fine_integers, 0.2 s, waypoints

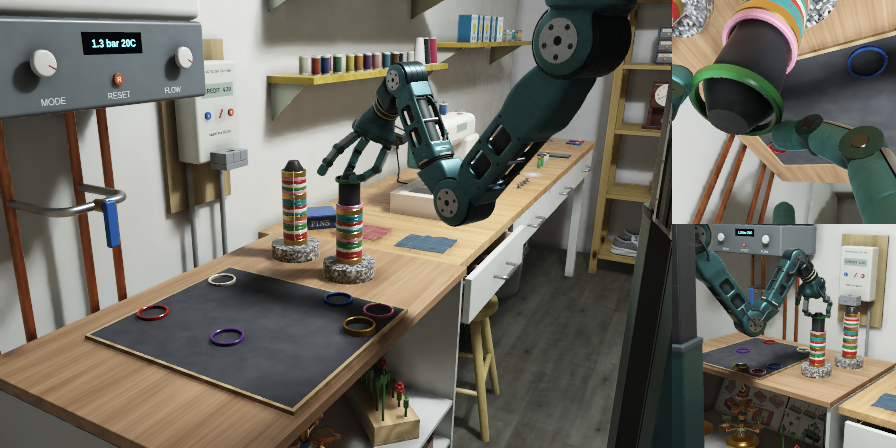R 467 -276 234, 39 15 -91, -33 94 1, 86, tips 0 -70 153, 0 0 147, -73 42 153. Base. Camera 224 960 523, 21 -93 -30, -98 -22 0
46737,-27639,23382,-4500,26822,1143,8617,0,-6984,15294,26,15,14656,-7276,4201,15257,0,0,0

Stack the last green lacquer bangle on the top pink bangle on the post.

46737,-27639,20382,-4580,26640,638,7196,0,-5476,15458,-733,-361,14091,-7268,4196,15261,-72,0,-3
